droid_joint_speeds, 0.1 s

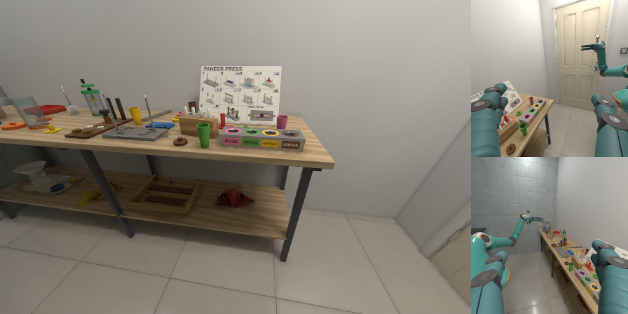R joints 32 62 44 123 128 -74 78, 303 -252 536, 37 93 -7, 93 -36 9, 126, tips 0 -75 146, 12 74 147, -12 74 147. L joints 40 54 40 93 -60 96 -127, 412 362 482, 37 -93 -7, -92 -36 -13, 126, tips 0 75 145, 12 -74 147, -12 -74 147. Torso joints 483. Base. Head 5 30. Camera 198 8 263, 86 8 -50, 9 -100 0

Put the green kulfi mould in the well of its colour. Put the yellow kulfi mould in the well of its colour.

[-0.24, 0.03, -0.01, 0.12, -0.15, -0.06, 0.09, 0.09, 0.000, 0.090, 0.000, 0.000, -0.080, 0.000, 0.000, -0.080, 0.000, -0.25, 0.12, 0.02, 0.30, -0.23, -0.11, 0.28, 0.09, 0.000, -0.090, 0.000, 0.000, 0.080, 0.000, 0.000, 0.080, 0.000, 0.000, 0.000, 0.000, 0.00, 0.00, 0.00]
